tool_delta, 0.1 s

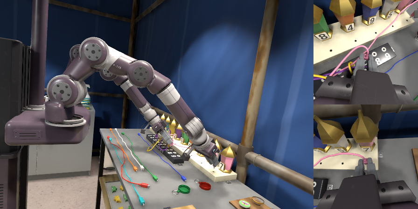R 283 316 780, 58 72 38, 54 1 -84, 11. L 110 318 1003, 70 70 -15, -21 0 -98, 11. Base. Camera 1223, 1 12 99, 99 -12 0

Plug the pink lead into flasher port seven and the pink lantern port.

R498500501500500500489 L499499501500500500489 B500500500
